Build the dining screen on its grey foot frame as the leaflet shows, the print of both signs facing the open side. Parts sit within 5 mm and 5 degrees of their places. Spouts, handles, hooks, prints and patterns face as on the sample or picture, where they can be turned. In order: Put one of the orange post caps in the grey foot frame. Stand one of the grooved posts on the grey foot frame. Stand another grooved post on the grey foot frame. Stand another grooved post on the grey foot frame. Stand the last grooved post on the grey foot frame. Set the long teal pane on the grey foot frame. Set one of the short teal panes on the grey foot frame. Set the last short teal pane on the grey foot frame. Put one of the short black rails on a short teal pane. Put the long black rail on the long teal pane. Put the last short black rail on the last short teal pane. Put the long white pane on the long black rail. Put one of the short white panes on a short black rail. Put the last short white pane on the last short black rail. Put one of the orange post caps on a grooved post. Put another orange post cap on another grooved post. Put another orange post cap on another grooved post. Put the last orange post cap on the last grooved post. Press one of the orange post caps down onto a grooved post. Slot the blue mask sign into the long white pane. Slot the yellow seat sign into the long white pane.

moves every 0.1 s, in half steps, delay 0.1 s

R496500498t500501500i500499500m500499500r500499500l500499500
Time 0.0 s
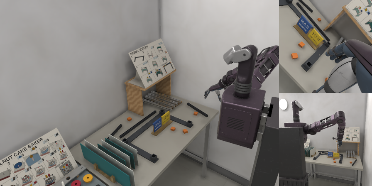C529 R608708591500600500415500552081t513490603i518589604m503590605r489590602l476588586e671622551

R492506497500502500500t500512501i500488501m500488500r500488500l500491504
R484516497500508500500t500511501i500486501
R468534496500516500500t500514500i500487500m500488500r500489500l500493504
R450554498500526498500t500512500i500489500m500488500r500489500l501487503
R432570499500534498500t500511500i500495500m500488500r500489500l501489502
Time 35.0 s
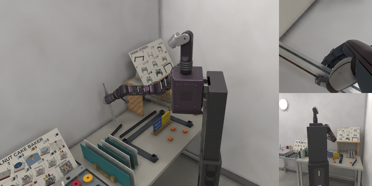C529 R427721624474560576413520454016t513526604i517555605m504554605r489552602l477551591e522699620

R486498505502494494500
hold
R502496498
hold
hold
hold
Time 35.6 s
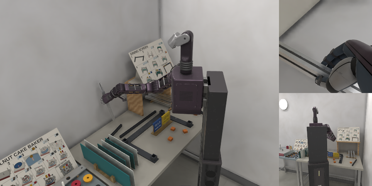C529 R424721625474560575416524451016t513526604i517555605m504554605r489552602l477551591e517696621

hold
R504498496
hold
hold
R502496498
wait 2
B498499503
B490494513
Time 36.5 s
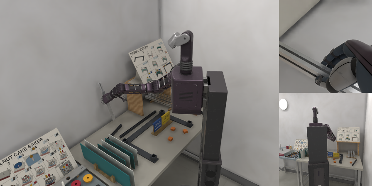C529 R424721625474560575416524452016t513526604i517555605m504554605r489552602l477551591e518696621

Rt503527488m499494498r501495498l499500500 B480487528
B470480543
B462475555
B455470564
B451466572
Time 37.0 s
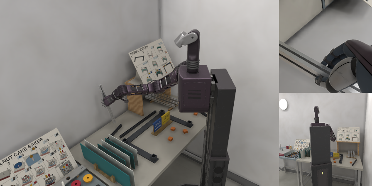C529 R427721614465560572422524442016t513526604i517555605m503553605r490552602l477551591e521696621

B449464575
B449464575
B452466571
B455468567
Rt502527488r500497499 B461473556
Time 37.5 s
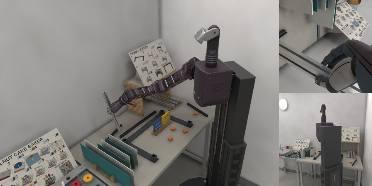C529 R438721590447560560440524424016t513526604i517555605m503553605r490552602l477551591e526696620

B468479546
B479486531
B489493516
hold
hold
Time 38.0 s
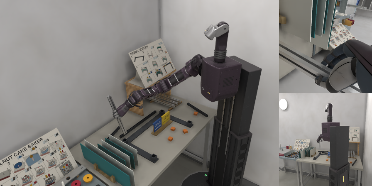C529 R447720578439560552452523416016t513526604i517555605m503553605r490552602l477551591e529696621

hold
hold
hold
hold
hold
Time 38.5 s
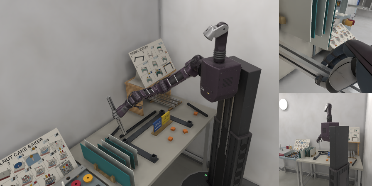C529 R446721578439560552452524416016t513526604i517555605m503553605r490552602l477551591e529696621

hold
R504508498
R506522498500502502500
R508542497t501527488m501494498
R506554498502502500500
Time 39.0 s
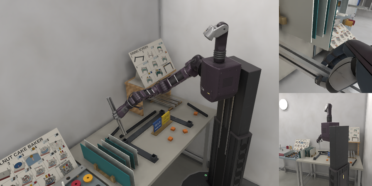C529 R446723578439560552451523416016t513526604i517555605m503553605r490552602l477551591e530697621

R504550498
R504536498
R504518498
hold
hold
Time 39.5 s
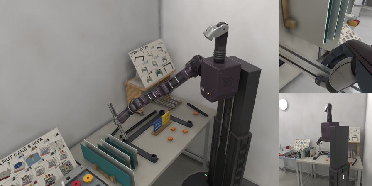C529 R447733578440560553451524417016t513526604i517555605m504554605r490552602l476551591e532700619

hold
hold
hold
R500496500
hold
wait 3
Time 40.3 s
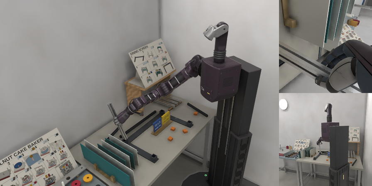C529 R446733578440560553451524417016t513526604i517555605m504554605r490552602l476551591e532700619

R502500498502500496500
R502502496501502490500
R502506494
R502506496
R502508498
R504506500
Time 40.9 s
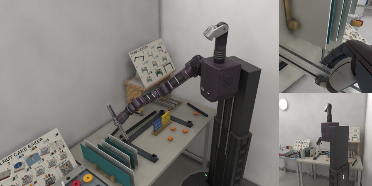C529 R446735577443562554451527417016t513526604i517555605m504554605r489552602l476551591e531700617

R504506498
R504506498
R502508498
R502510500
R502498500
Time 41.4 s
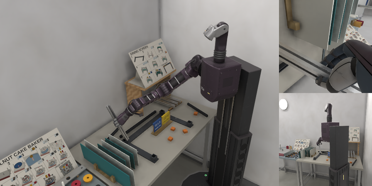C529 R446736577443562554451527417016t512526604i517555605m504554605r489553602l476552591e531700617

R504496500
hold
hold
hold
hold
hold
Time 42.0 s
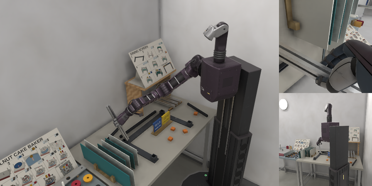C529 R446736577443562554451527417016t512526604i517555605m504554605r489553602l476552591e531700617

R502496500
R494496498
R486496497
R482498495
R486500497
R500498498501500508500
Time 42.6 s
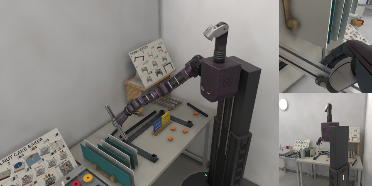C529 R444736577443562554451527417016t512526604i517555605m504554605r489553602l476552591e530699615

R518498499499500516500
R530498500498500522500
R534500501498500522500
R536504501500500522500
R536508501500500522500
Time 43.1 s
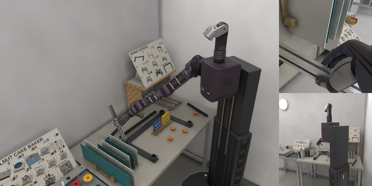C529 R447736577436555553448520417016t512526604i517555605m504554605r489553602l476552591e535703618

R536510501500500520500
R536510501499500518500
R530512500499500514500
R520512498
hold
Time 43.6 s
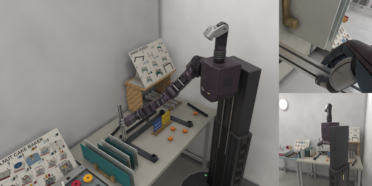C529 R454738578428545553446511417016t513526604i517555605m504554605r489552602l476552591e544709621

hold
R502500500
hold
hold
hold
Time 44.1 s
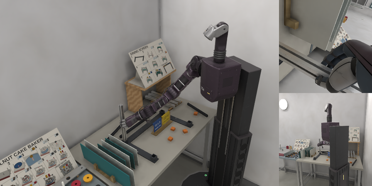C529 R455739578428544553446510417016t513526604i517556605m504554605r489552602l476552591e546710621

hold
R502502498
R502504498
R500508498
R500508500500500498500
R500510500
R500508500
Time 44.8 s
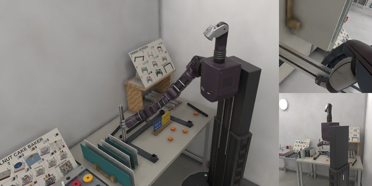C529 R455741578428545553446511417016t513526604i517556605m504554605r489552602l476552591e546710621

R502508500
R502506500500500498500t503526489i500483494r500497499l501499500
hold
R500500498500500500500
hold
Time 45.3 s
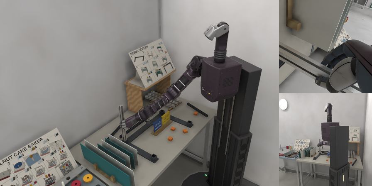C529 R455742578428545552446510417016t512526604i518555605m503553605r489552602l477551591e546710621

hold
hold
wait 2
R502502500t502522491i499486495m500495498r500498499
Rt501509498i500495499m500498500r500499500
Rt500499500i500501500m500501500r500501500l500501500
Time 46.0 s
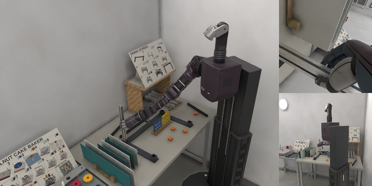C529 R455741578428545553446510417016t513526604i518555605m504553605r489552602l477551591e546710621

R502502498t500497500i500503500m500503500r500503500l500503500
Rt500496500i500505500m500505500r500504500l500506500
Rt500490500i500509500m500510500r500509500l499512500
Rt500492500i500506500m500507500r500509500l500511500
Ri500502500l500508500
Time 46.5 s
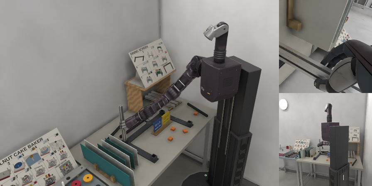C529 R455742578428545553446510417028t512520604i518561605m503559605r489557602l477558591e546710621

Rt500499500
hold
hold
R511494491
R523488480
R545480464500502500500
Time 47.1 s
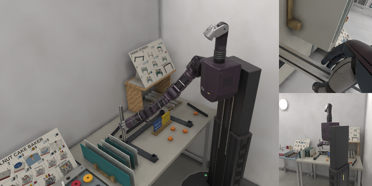C529 R455742578428545553446510417036t512515604i518564605m503563605r489564602l477566592e546710621

R563474459498504502500
R569480485490514507500
R566492519483524513500
R559502544479530518500
R554506552477530518500
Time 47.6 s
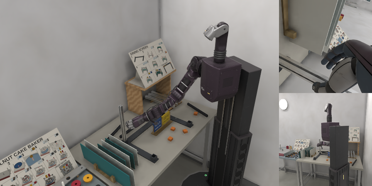C529 R469738574431545556439503421036t512515604i518564605m503563605r489564602l477566592e555715620

R550508554479530518500
R548508554479530518500
R548508554479530518500e563508511
R548508554479532518500e559506510
R548508554479532516500
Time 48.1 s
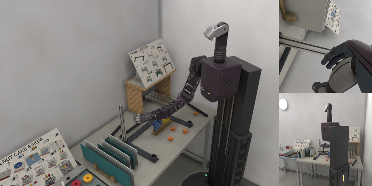C529 R482739588439547564422479441036t512515604i518564605m503563605r489564602l477566592e573719623

R550508554479532516500
R550506554479530518500
R548506554479530518500
R546508555479530518500
R544508555479530518500
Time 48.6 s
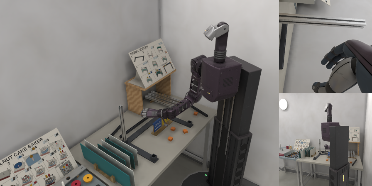C529 R494741602449551569415459468036t512515604i518564605m503563605r489564602l477566592e587720624

R544510557477532518500e555498488
R543510559477532516500e555498482
R541512559479530516500e547498484
R537514561479530516500e536496495
R535516562479530516500e528494498
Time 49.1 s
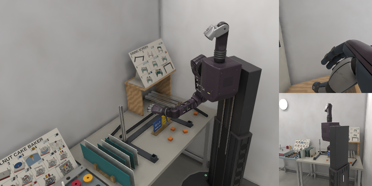C529 R505744616459558570418443499036t512515604i518564605m503563605r489564602l477566592e599719622

R533516564479532516500e524494498
R531516564479532518500
R529518564479530518500
R529518564479530516500
R527518566479530516500
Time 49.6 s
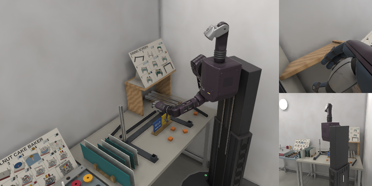C529 R514748632468566568431435531036t512515604i518564605m503563605r489564602l477566592e605718621

R527518566479530516500
R527518568479532518500
R529518568477532518500
R529518566477530516500
R527518566479530516500e503496510
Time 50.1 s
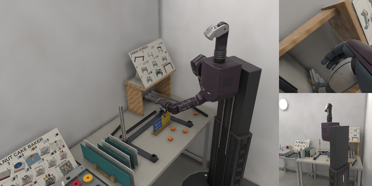C529 R521753648475573563449434556036t512515604i518564605m503563605r489564602l477566592e608717621

R527516566479530516500
R525514568479530518500
R527514568479530516500
R527514568479530516500
R527512570477532516500
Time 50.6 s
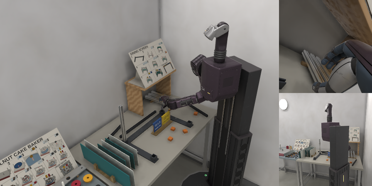C529 R528758666479582554478442579036t512515604i518564605m503563605r489564602l477566592e609716623

R527512570477532518500
R527510570479530518500
R527510570479530516500e488494523
R527510570479530516500e486494527
R528510572479532516500e482494527
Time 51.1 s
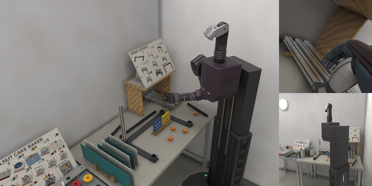C529 R535761683479588543508457590036t512515604i518564605m503563605r489564602l477566592e607716626

R525510570479530516500
R525508570477530516500
R527510570477530518500
R529510570479532518500
R527510568479530516500
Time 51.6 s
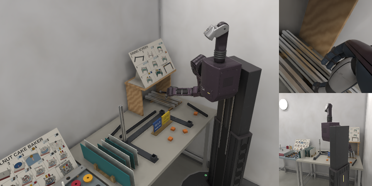C529 R542764701476592532536478591036t512515604i518564605m503563605r489564602l477566592e603714632

R525508564481528513500
R523508560481526513500
R517506543487520511500
R512502527492512507500
R507500510496506502500
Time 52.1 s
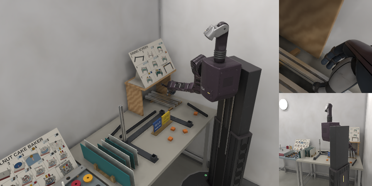C529 R548767716470593523557498582036t512515604i518564605m503563605r489564602l477566592e596711640

R502498502
hold
hold
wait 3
R498500496
hold
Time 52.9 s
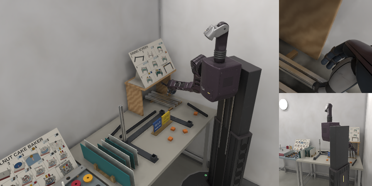C529 R549767718470593522559500580036t512515604i518564605m503563605r489564602l477566592e595711641

hold
hold
R492504503t500504500i500498500r501497500l500497500
R485512509t501514498i499493499m500497500
R473524516t501506500i499497500m500499500
R467534519t501515496i500492498m500495499r500499500
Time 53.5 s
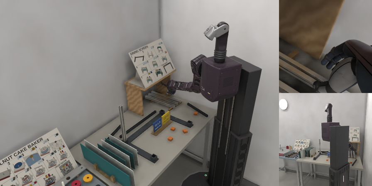C529 R548768718469593522559500581030t513520604i518561605m503563605r490562602l477563591e593711641

R475536514502498500500t500494501i500501500m500499500
R486534505i500502501
R498530498
R500522498
R500512498
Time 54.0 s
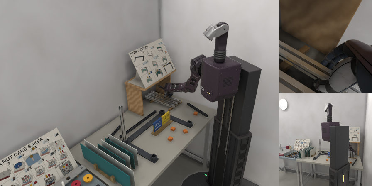C529 R543777721469593522559500581028t513520604i517560605m503560605r490561602l477563592e582710644

R500504498
hold
hold
Rt500506500i500494499m500495500r500494500l500494500
Rt500510500i500494499m500490500r500490500l500489500
Rt500505500i500495500r500495500l500495500
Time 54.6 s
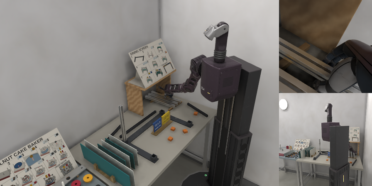C529 R543779722469593522559500581029t513519604i517560606m503560605r490561602l477563592e581710644

Rt500499500i500501500m500496500r500495500l500495500
Rt501511497i500496499m500499499l500498500
Rt502524491i500490497m500497498
Rt503533486i500485495m500494497r500495498
Rt503530487i499485495m500492497r500494498
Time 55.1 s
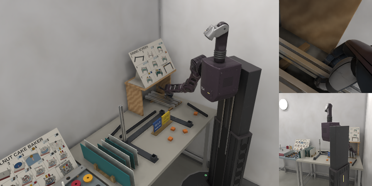C529 R543779722469593522559500581018t513524604i518555605m503554605r490553603l477553592e581710644

Ri499483494m501491496r501493497l500499500
hold
Rr501494498
Rt501529486m500492497r500496499
R502492496
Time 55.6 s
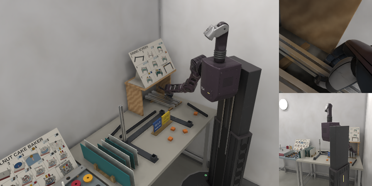C529 R543779722469593522558500581017t515525604i517555605m504554605r490552602l477552592e581710644

R506482494
R515470485500502500500r501495498e540502497
R526460474
R539458465
R547464458t500528487i500482493
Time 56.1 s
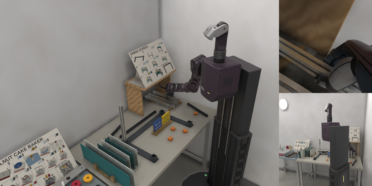C529 R546774719470593522559500581016t515526604i517556605m503554605r490552602l477552592e588710642

R551470456
R551476454
R545478460
R534484469
R521488480t499528487m501491496
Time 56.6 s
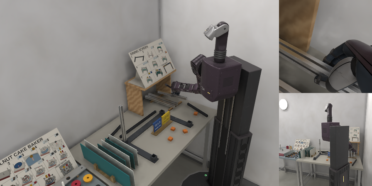C529 R558767709470593522559500580016t515526604i518556605m503554605r490552602l477552592e606712634

hold
hold
hold
hold
hold
R497494492500496498500
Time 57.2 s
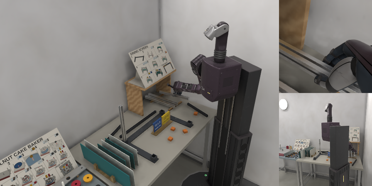C529 R560766707470593522559500580016t514526604i518555605m504554605r490552602l477552592e609712632

R495490488500490498500
R494482478498480498500
R492472471498470498500t498528487e543480507
R489466463498462498500e551472510
R487464459498460498500
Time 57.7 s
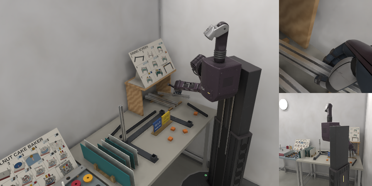C529 R559762703468593517546500589016t514526604i518555605m504554605r490552602l477552592e614710632

R487462459496458498500
R487462459496458496500
R487462459496458496500
R487462459496458498500
R487462459496458498500
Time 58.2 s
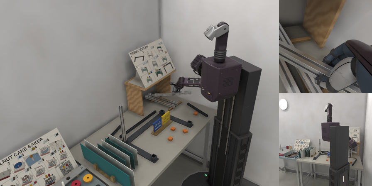C529 R556753693467594502513502599016t513526604i518555605m504554605r490552602l477552592e625702635

R487462459498458498500e527464514
R485462459498458496500e523472508
R485462459496458498500e518478505
R485462459496460498500e517474509
R487462459496458498500e515478507
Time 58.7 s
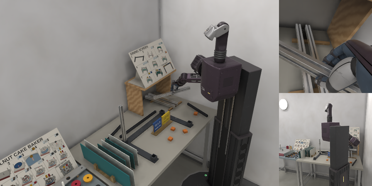C529 R553744683471595488478505597016t513526604i518555605m504554605r490552602l477552592e632694638

R487462459498458496500e508484505
R485462459498458496500e504494502
R485462457498458496500e500496504
R483462457496458498500e498500502
R485464457498458498500e494504500
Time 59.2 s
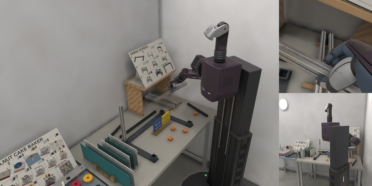C529 R549736673480595477445508583016t513526604i518555605m504554605r490552602l477552592e634690638

R483466455498458500500e490512499
R482470453500458502500e492512499
R482472451502458502500e496500506
R484478449504460504500e498496506
R484482447506460506500e496508496
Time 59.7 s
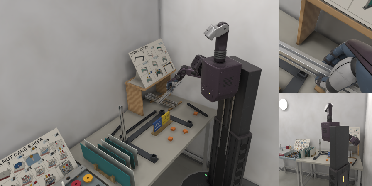C529 R546728662489595472420508559016t513526604i518555605m504554605r490552602l477552592e633692638

R484488445509460507500e495512492
R482490443511460509500
R481494441511462511500
R481496441511462513500
R483498441511462513500
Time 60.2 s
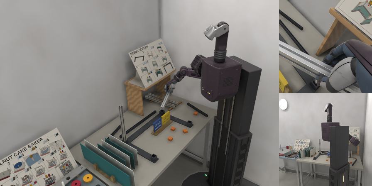C529 R542726649490597477405498530016t513526604i518555605m504554605r490552602l477552592e633693637

R483498441513462515500
R481498441513462515500
R481498441511464515500
R483498441511462513500
R483498441513464513500
